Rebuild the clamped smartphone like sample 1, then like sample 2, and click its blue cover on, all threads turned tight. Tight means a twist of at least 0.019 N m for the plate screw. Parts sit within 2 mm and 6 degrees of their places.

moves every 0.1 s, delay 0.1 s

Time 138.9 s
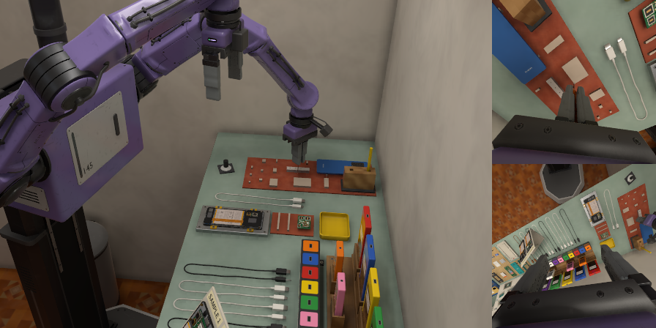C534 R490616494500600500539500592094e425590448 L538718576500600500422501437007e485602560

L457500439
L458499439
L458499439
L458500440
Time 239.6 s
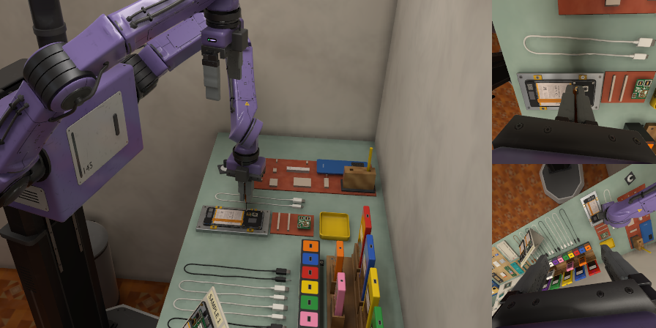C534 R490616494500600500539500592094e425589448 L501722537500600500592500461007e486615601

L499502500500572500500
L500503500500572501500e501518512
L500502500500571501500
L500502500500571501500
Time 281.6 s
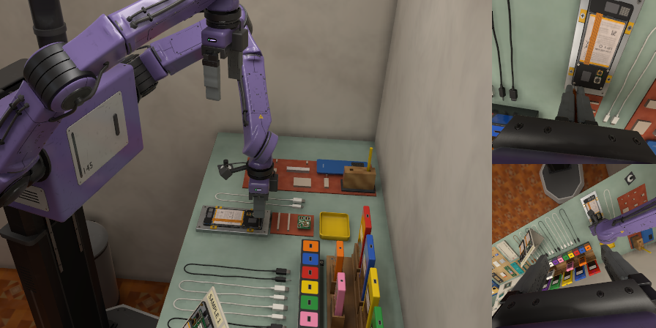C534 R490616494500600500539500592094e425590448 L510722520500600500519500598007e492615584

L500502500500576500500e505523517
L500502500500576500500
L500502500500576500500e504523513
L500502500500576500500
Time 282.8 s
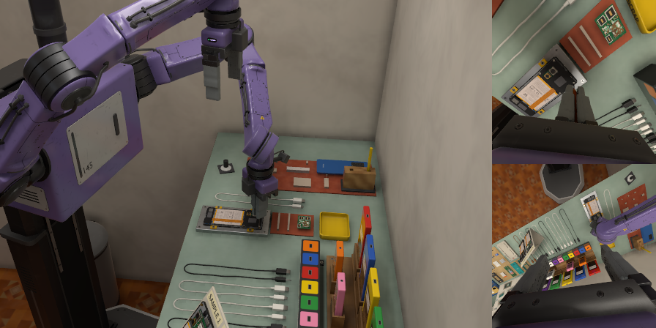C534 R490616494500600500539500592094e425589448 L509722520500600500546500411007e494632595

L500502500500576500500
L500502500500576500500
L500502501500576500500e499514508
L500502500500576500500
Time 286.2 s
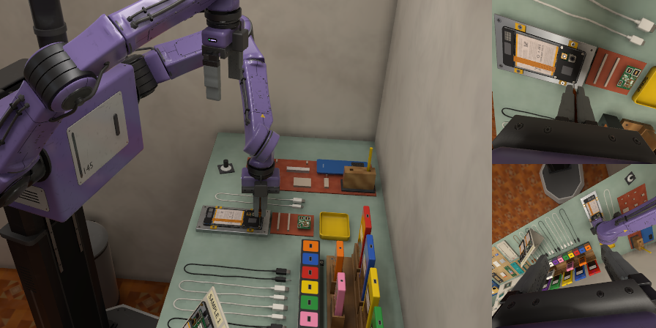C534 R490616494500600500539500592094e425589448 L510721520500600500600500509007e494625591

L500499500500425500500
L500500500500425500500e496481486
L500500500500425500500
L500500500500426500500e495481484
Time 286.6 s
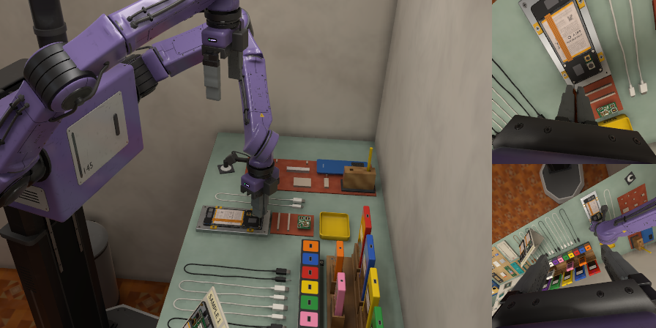C534 R490616494500600500539500592094e425589448 L510721520500600500562500578007e493618587

L500500501500426500500
L499500501500426500500e493479480
L500500501500425500500
L500499500500425500500e490477475
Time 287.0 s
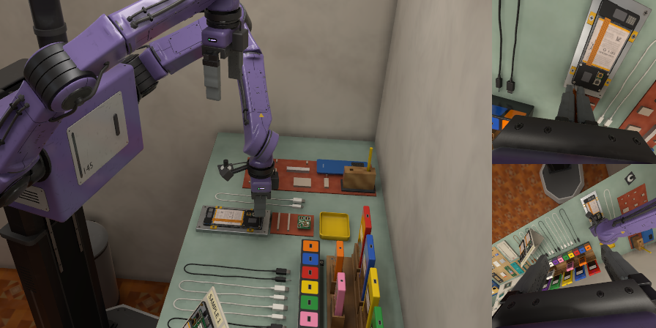C534 R490616494500600500539500592094e425589448 L510721520500600500486500599007e491612582

L500500500500429500500
L500502500500448500500
L500505500500474500500
L500505500500511500500e504507505
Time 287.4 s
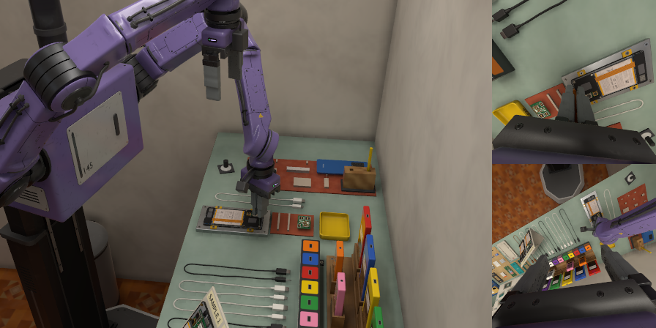C534 R490616494500600500539500592094e425589448 L510721520500600500421500561007e487605573

L500503500500542500500e509516518
L500502500500563500500
L500502500500572500500e511524527
L500502500500575500500
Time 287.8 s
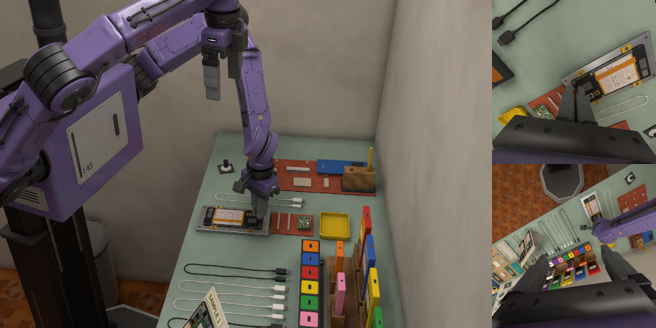C534 R490616494500600500539500592094e425589448 L510722520500600500439500579007e489608576

L500502500500576500500e509526525
L501502500500576501500
L501502500500576501500e507525521
L500502500500576500500
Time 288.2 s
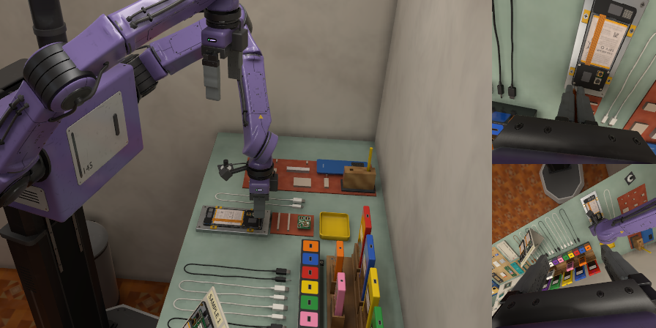C534 R490616494500600500539500592094e425590448 L509722520501600500515500599007e492615583

L501502500500576500500e505523518
L500502500500576500500
L500502500500576500500e503521516
L500502500500576500500
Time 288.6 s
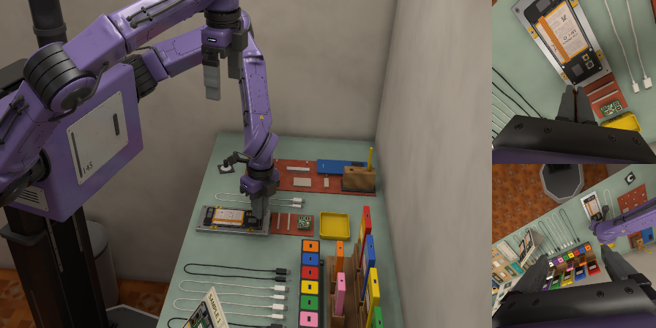C534 R490616494500600500539500592094e425589448 L509722520500600500582500557007e493622589

L500502500500577500500e502520513
L500501500500577500500
L500502500500576500500
L501502501499576500500e501518509
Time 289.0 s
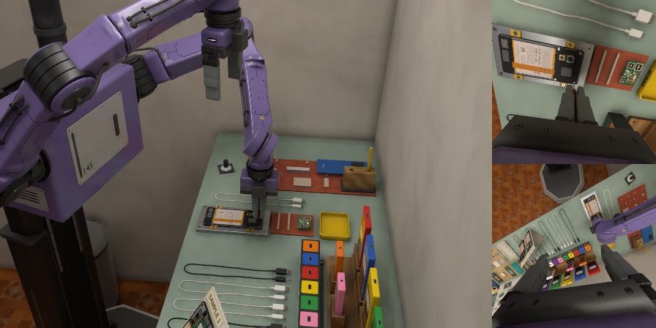C534 R490616494500600500539500592094e425590448 L509722520500600500598500479007e494627592

L501501500500576500500
L501501500500576500500e500517511
L501501500500576500500
L501501501499576500500
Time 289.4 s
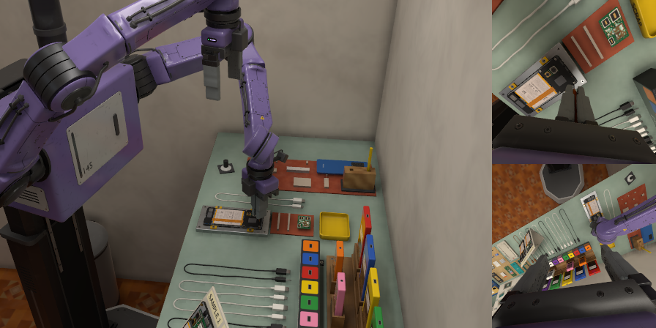C534 R490616494500600500539500592094e425590448 L509722520500600500551500414007e494632594

L501501501499577500500e499515509
L500501501499577499500
L500502501500576499500
L500501501500576499500e500514504
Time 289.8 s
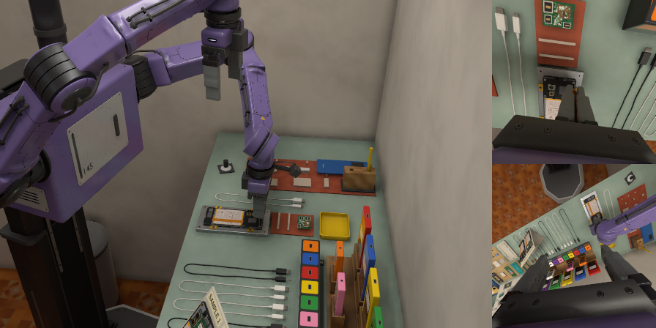C534 R490616494500600500539500592094e425590448 L509722520500600500472500404007e494636597

L501501501500576500500
L501501501500576500500
L501501501500572500500e499513505
L500501501500552499500
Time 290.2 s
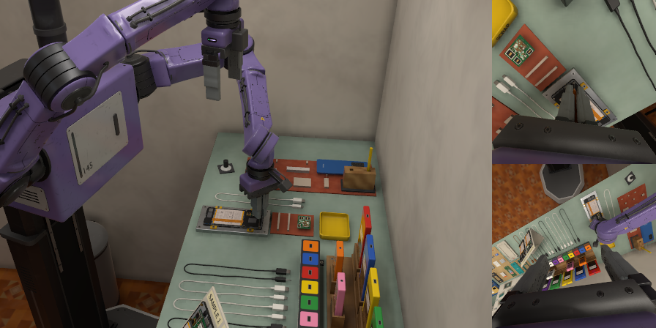C534 R490616494500600500539500592094e425589448 L509722520500600500411500455007e494640598

L501501500500530500500
hold
hold
hold
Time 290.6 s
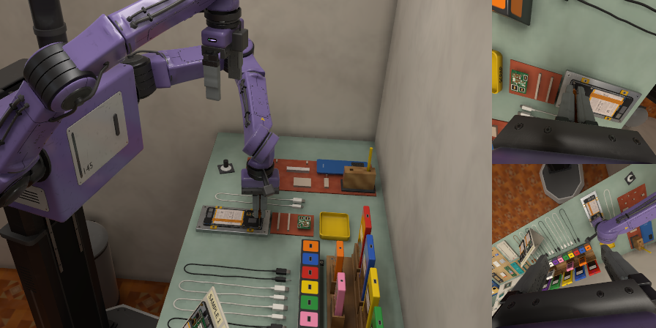C534 R490616494500600500539500592094e425590448 L510722520500600500400500499007e494642599

hold
L500499500
L500496500500496499500
L500496500500477499500
L500496500500455500500
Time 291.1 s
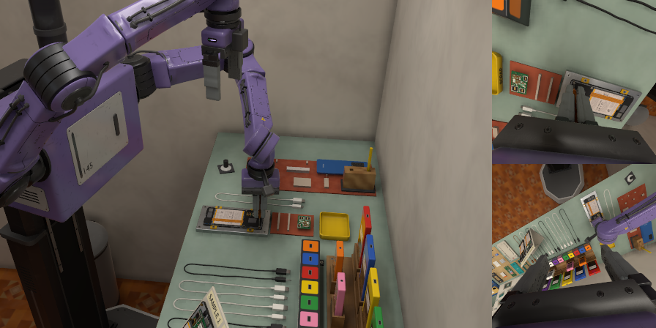C534 R490616494500600500539500592094e425590448 L510722520500600500400500500007e494642599

L499498500500437500500e500490498
L499499500500428500500
L499500500500426500500
L500500500500425500500e501489494
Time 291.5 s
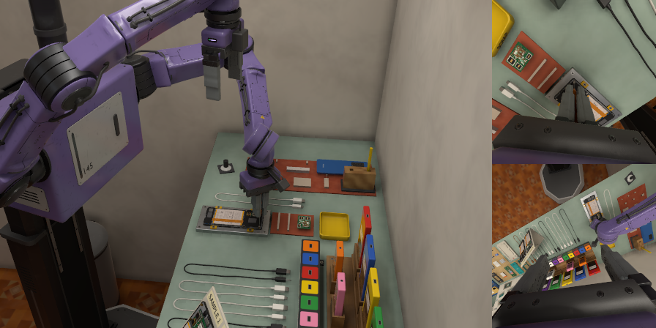C534 R490616494500600500539500592094e425590448 L509721520500600500415500447007e494639599

L500500500500425501500
L501499500500425501500
L500500499500425500500e500487495
L500499499500425500500
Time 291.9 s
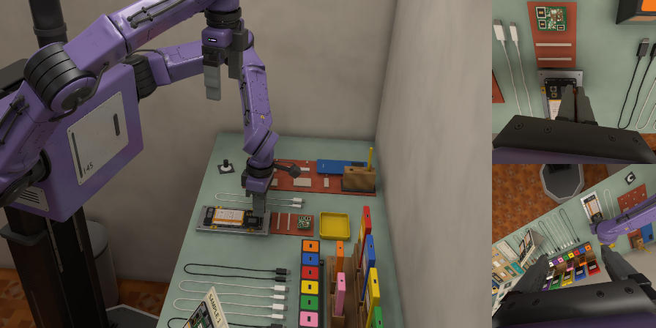C534 R490616494500600500539500592094e425589448 L509721520500600500481500402007e494635597

L499500500500425500500e500489493
L500499500500425500500
L500500500500425500500e500488492
L500500500500425501500
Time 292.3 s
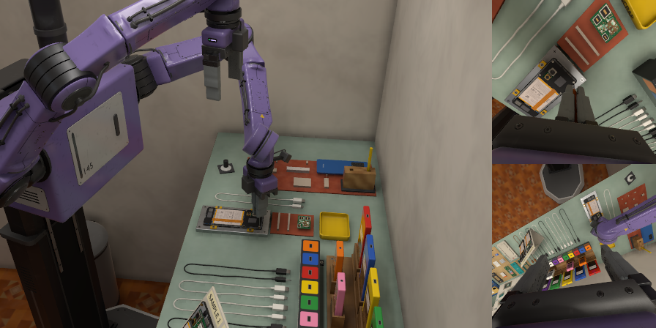C534 R490616494500600500539500592094e425590448 L509721520500600500559499419007e494631595

L500500500500424501500
L501500500500424501500e499484489
L500500500500424500500
L500500500500425500500e498484489
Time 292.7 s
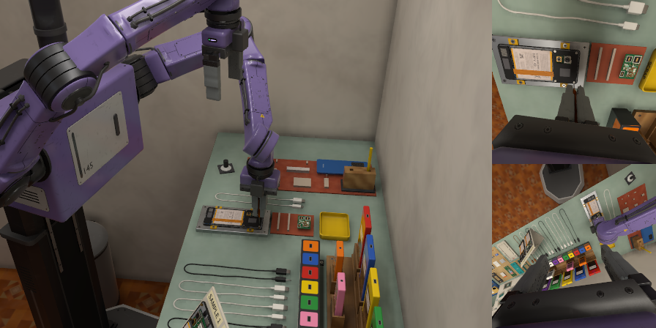C534 R490616494500600500539500592094e425590448 L510721520500600500599500488007e494626592

L500499500500425500500
L500499500500425500500e497483486
L500499500500425500500
L500500500500425500500e495480484
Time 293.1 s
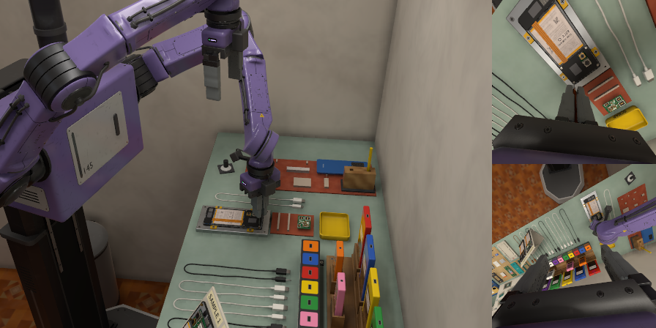C534 R490616494500600500539500592094e425589448 L510721520500600500577500564007e493620588

L500500500500425500500
L500500500500425500500e493479481
L500499500500425500500
L500499500500425500500e491478478
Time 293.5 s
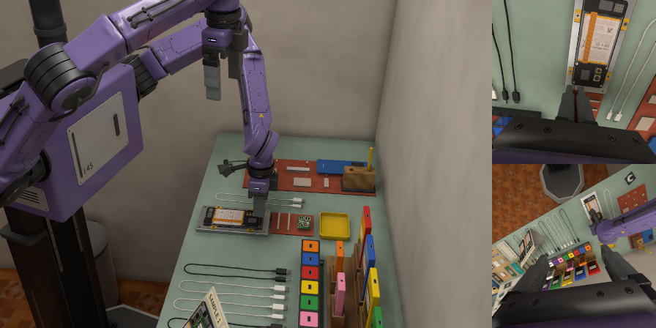C534 R490616494500600500539500592094e425590448 L510721520500600500505500600007e491613583

L500499500500425500500
L500500500500428500500e490479475
L500503500500447500500
L500505500500473500500
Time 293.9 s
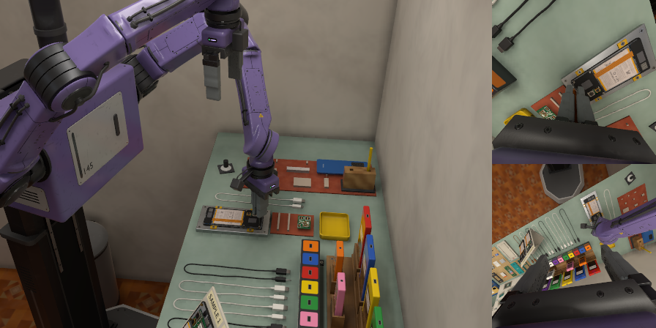C534 R490616494500600500539500592094e425590448 L510721520500600500431500572007e488606575

L500505500500511500500
L500503500500542500500e508514516
L500502501499563500500
L500502501499572500500e511524528
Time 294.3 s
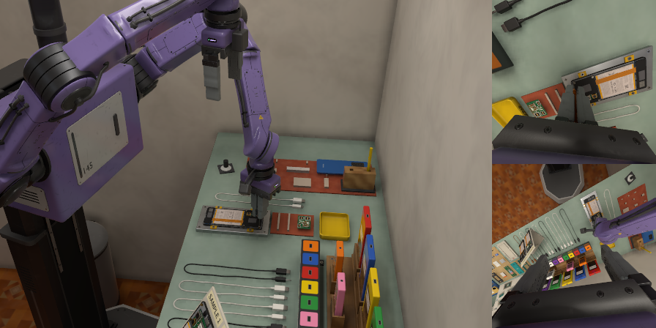C534 R490616494500600500539500592094e425589448 L510722520500600500425500566007e488606573

L500502500500575500500e510525527
L500502500500576500500
L501502500500576500500e508526522
L500502500500576500500
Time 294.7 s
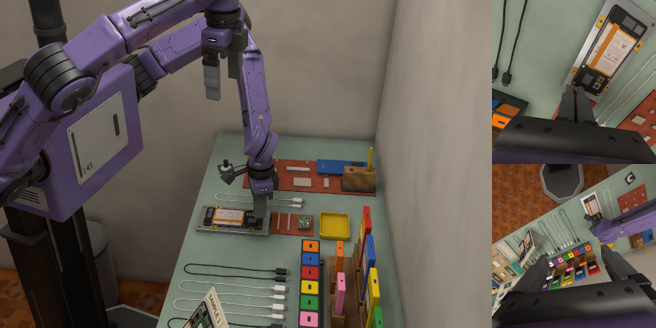C534 R490616494500600500539500592094e425590448 L510722520500600500493500600007e491613582

L500502500500576500500e506524519
L500502500500576500500
L500502500500577500500e505523516
L500501500500577500500
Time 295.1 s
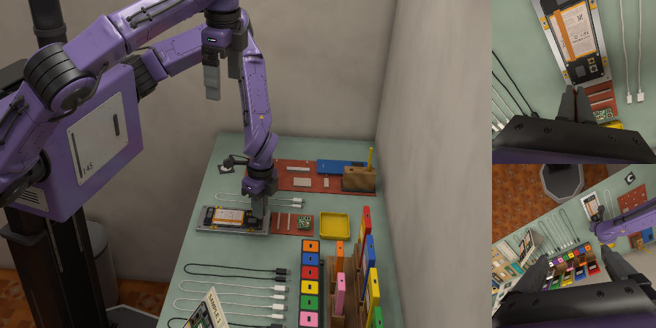C534 R490616494500600500539500592094e425590448 L509722520500600500568500574007e493620587

L501501500500576500500e503520514
L501501500500576500500
L500502500500576500500e502520511
L500502500500576499500
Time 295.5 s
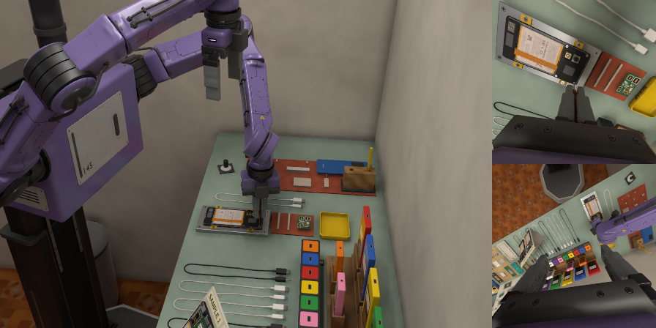C534 R490616494500600500539500592094e425590448 L509722520500600500600500501007e494625591

L500501500500576499500e501518510
L500501500500576500500
L500501501500576500500
L500501501500577500500e500515509
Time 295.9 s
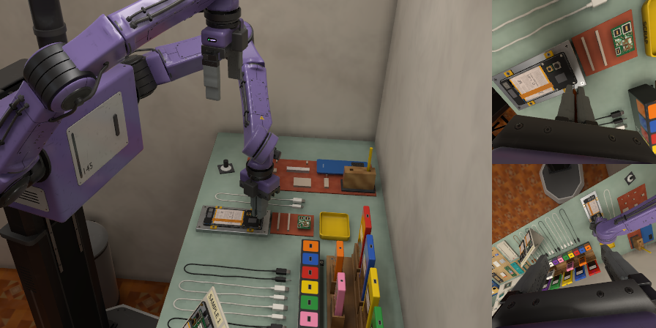C534 R490616494500600500539500592094e425590448 L509722520500600500569500428007e494631594

L501501501499577500500
L501501500500576500500e500516508
L501501501500576500500
L501501501500575500500
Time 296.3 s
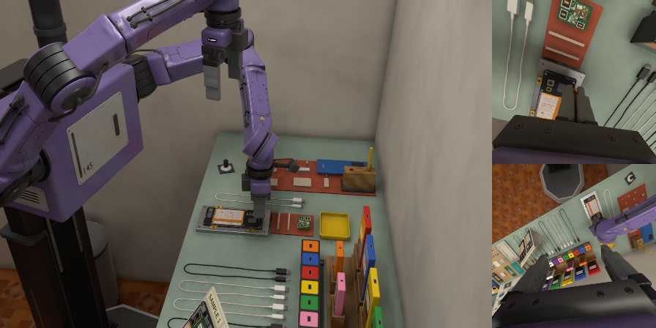C534 R490616494500600500539500592094e425590448 L509722520500600500494500400007e494635596

L501501501500576500500e499512507
L501501500500576500500
L500501501500576499500
L501501500500571500500e500512503
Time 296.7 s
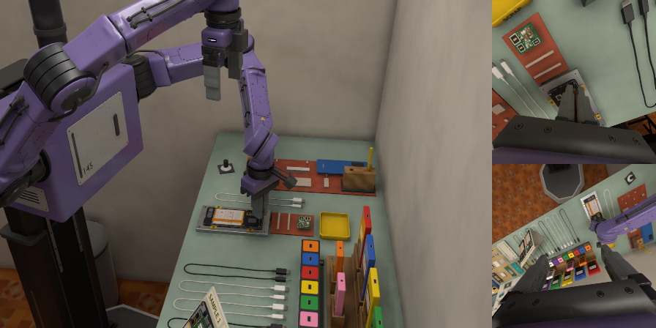C534 R490616494500600500539500592094e425590448 L510722520500600500423500437007e494639598

L500501500500552500500
L500501500500530500500
hold
hold
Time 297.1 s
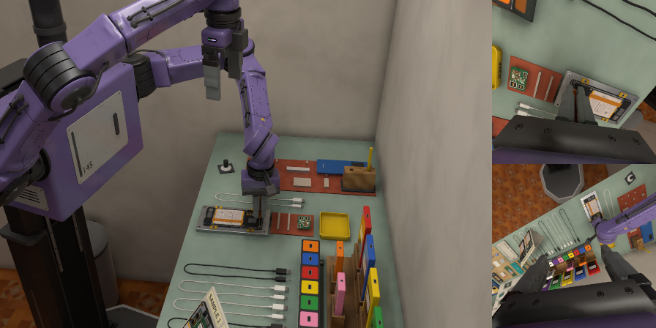C534 R490616494500600500539500592094e425589448 L510722520500600500400500495007e494641599

hold
hold
L500498500
L500496500500496500500
L500495500500477500500
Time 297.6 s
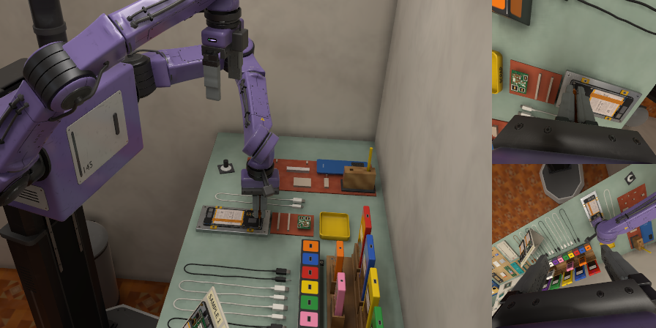C534 R490616494500600500539500592094e425589448 L509722520500600500400500499007e494642599

L500496500500455500500
L499498500500437500500e500491498
L499499500500428500500
L499500500500426500500
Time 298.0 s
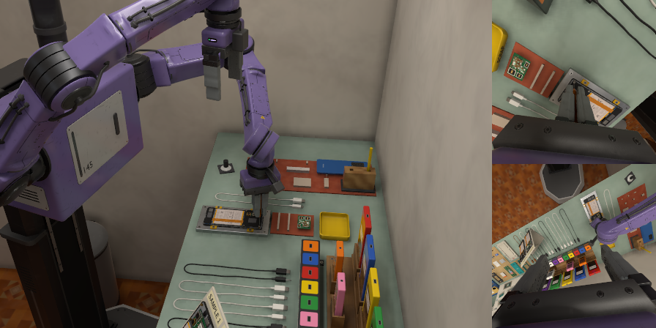C534 R490616494500600500539500592094e425589448 L510721520500600500407500463007e494639598

L500500500500425500500e500489497
L500500500500425500500
L500500500500425500500
L500500499500425500500e500487495
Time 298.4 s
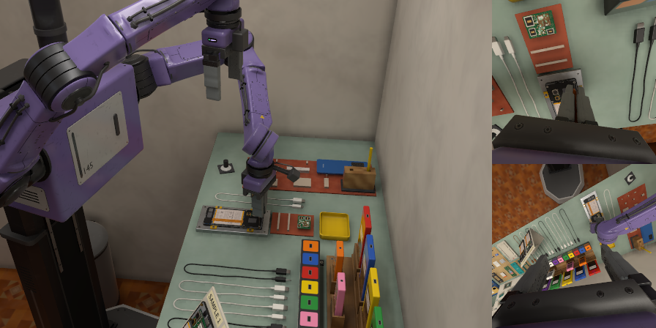C534 R490616494500600500539500592094e425590448 L509721520500600500463500407007e494636597

L500500499500425500500
L500500499500425500500e500489494
L500500500500425501500
L500499500500425500500
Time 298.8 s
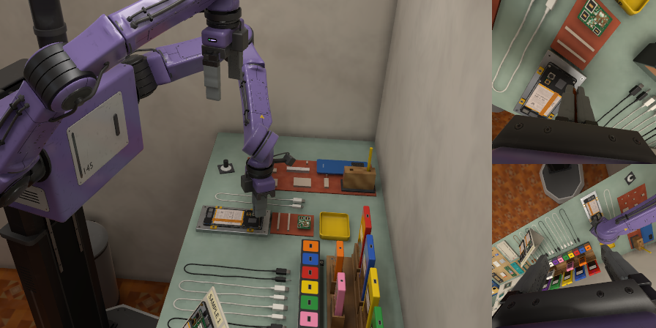C534 R490616494500600500539500592094e425590448 L509721520501600500542500409007e494632595

L500499500500425500500e499485492
L500499500500425500500
L500500499500426500500
L500500500500426500500e498484490
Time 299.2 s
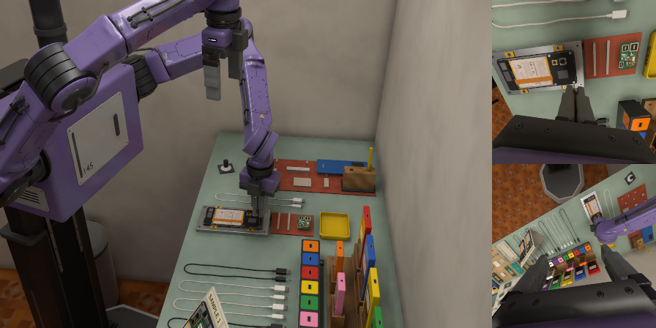C534 R490616494500600500539500592094e425590448 L509721520500600500595500469007e494627593

L500500500500425500500
L501500500500425501500e497483490
L501499500500425500500
L500499500500425500500e496481487
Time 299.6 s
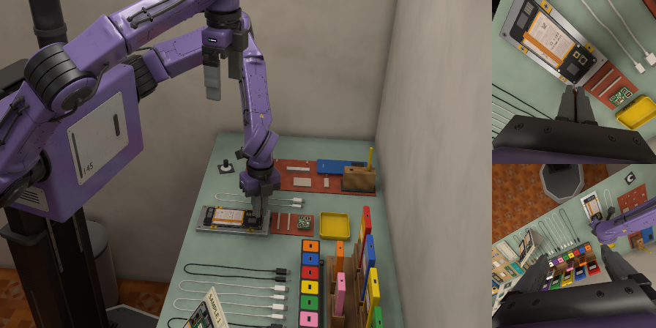C534 R490616494500600500539500592094e425590448 L510721520500600500588500548007e493621589

L500500500500425500500
L499500501499425500500
L500500500500425500500e493478481
L500500501500425500500
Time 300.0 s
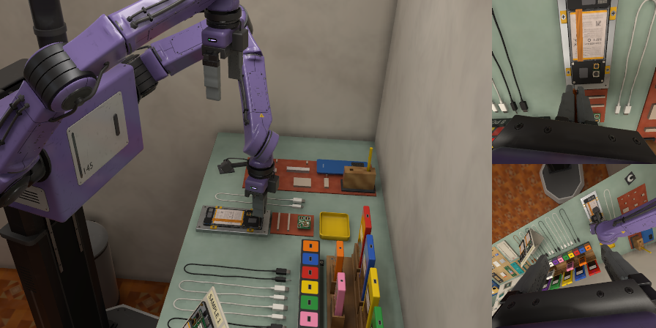C534 R490616494500600500539500592094e425590448 L510721520500600500526500597007e492615584

L500499500500425500500e491478477
L500499500500425500500
L500500500500429500500e489479474
L500503500500448500500
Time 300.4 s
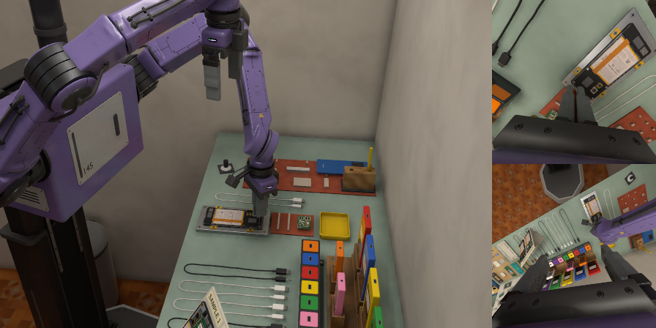C534 R490616494500600500539500592094e425590448 L510721520500600500447500585007e489608577

L500505500500474500500
L501505500500511500500e504506504
L501503500500541500500e509515517
L501501500500562500500
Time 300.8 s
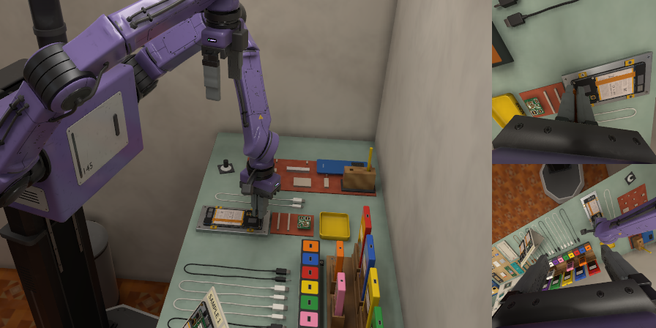C534 R490616493500600500539500592094e425590448 L510722520500600500418500557007e487605572

L500501500500571500500e511523527
L500501500500575500500
L500501500500575500500e509525526
L500501500500576500500
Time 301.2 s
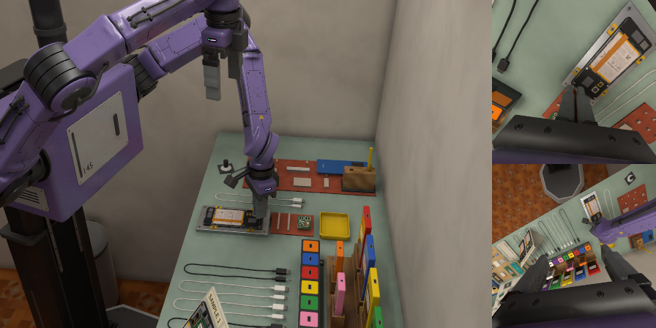C534 R490616494500600500539500592094e425590448 L510722520500600500473500596007e490611579

L500501500500575500500e507525522
L500501500500575500500
L500501500500575500500
L500501500500575500500e504521515
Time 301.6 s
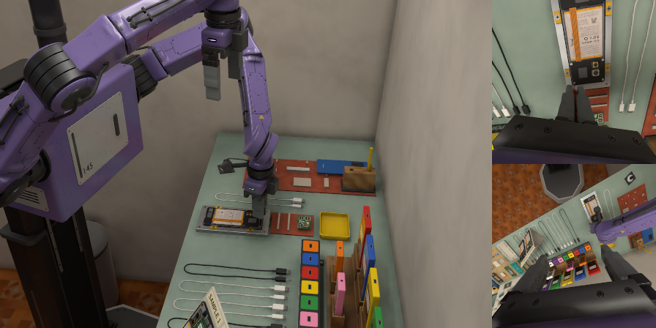C534 R490616494500600500539500592094e425590448 L510722520500600500551500586007e493618586

L500501500500575500500
L500501500500575500500e503521514
L500501500500575500500
L500501500500575500500e502519512
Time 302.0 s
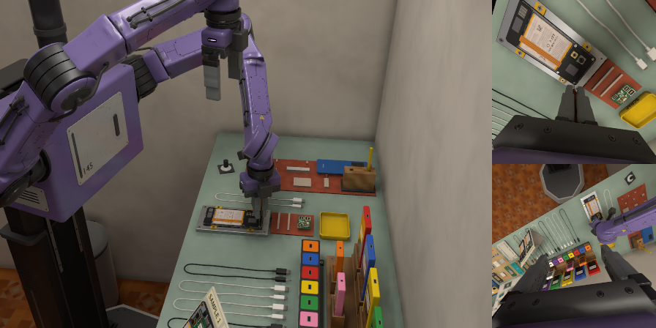C534 R490616494500600500539500592094e425590448 L510722520500600500598500522007e494624590

L500501500500575500500
L500501500500575500500
L500501500500571500500e501516508
L500502500500552500500
